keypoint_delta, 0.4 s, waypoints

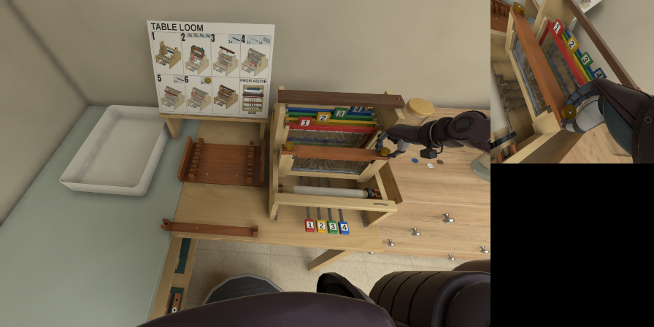R 414 494 380, 0 100 0, -44 0 90, 23, tips 12 20 105, 20 55 106, 5 56 106, -8 34 55, -18 33 50. Base. Head -10 56. Camera 1489, 0 83 56, 100 0 0

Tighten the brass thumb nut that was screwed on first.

R501501500484499512516499486t503518495i498490496m500492496r500500497l501501498 B500500500
